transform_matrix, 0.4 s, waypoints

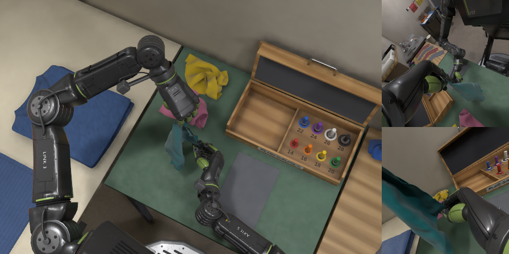R 467 70 982, 39 85 -35, 91 -41 1, 0, tips 16 46 123, 24 54 126, 5 49 125, -13 47 122, -28 49 110. L 457 109 1193, 0 -2 -100, 42 91 -2, 0, tips 15 -56 120, 24 -57 127, 5 -39 121, -13 -47 122, -27 -49 109. Base. Camera 84 -174 2371, 29 19 -94, 45 -89 -4
right matrix: 0.135 0.911 0.390 0.467 0.320 -0.413 0.853 0.070 0.938 0.010 -0.347 0.982; gripper: 0.000; thumb: 0.016 0.046 0.123; index: 0.024 0.054 0.126; middle: 0.005 0.049 0.125; ring: -0.013 0.047 0.122; little: -0.028 0.049 0.110
left matrix: -0.908 0.419 -0.005 0.457 0.419 0.908 -0.017 0.109 -0.003 -0.017 -1.000 1.193; gripper: 0.000; thumb: 0.015 -0.056 0.120; index: 0.024 -0.057 0.127; middle: 0.005 -0.039 0.121; ring: -0.013 -0.047 0.122; little: -0.027 -0.049 0.109
base: 0.000 0.000 0.000

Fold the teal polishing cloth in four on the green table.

right matrix: 0.125 0.944 0.304 0.459 0.413 -0.328 0.850 0.056 0.902 0.020 -0.431 1.005; thumb: 0.020 0.076 0.105; index: 0.019 0.034 0.116; middle: 0.005 0.040 0.120; ring: -0.013 0.048 0.122; little: -0.028 0.050 0.109
left matrix: -0.908 0.418 -0.005 0.453 0.418 0.908 -0.016 0.125 -0.003 -0.017 -1.000 1.188; thumb: 0.020 -0.079 0.106; index: 0.019 -0.032 0.115; middle: 0.006 -0.037 0.120; ring: -0.013 -0.048 0.122; little: -0.028 -0.050 0.109
